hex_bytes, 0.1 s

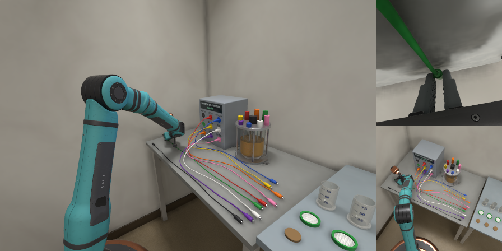R -184 477 1174, -43 56 71, -86 0 -52, 12. Base. Camera 1251, -2 31 95, 100 7 0

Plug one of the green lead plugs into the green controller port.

7747E377882B82983CFF6800800800
